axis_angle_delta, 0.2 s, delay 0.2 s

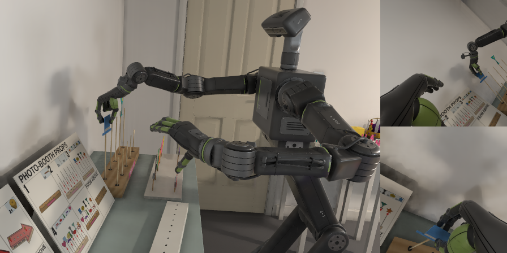R 697 -39 1055, 4 2 -100, 97 -23 3, 19, tips 14 30 124, 25 65 127, 6 63 125, -10 42 60, -22 40 54. L 447 423 1107, 55 -56 -62, -43 44 -79, 96, tips 15 12 123, 21 -106 124, 4 -106 125, -13 -107 122, -28 -104 102. Base. Camera 452 1234 1371, -6 -97 -24, -100 5 8

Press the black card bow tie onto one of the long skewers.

right position: 0.0 0.0 0.5; gripper: 1.8; thumb: 0.0 0.1 0.0; index: -0.1 -0.3 -0.1; middle: 0.0 0.1 0.0; ring: 0.0 -0.2 0.6; little: 0.1 -0.2 0.3
left position: 0.0 0.0 0.0; rotation: 1.00 0.02 0.05 0.1
base: 0.0 0.0 0.0
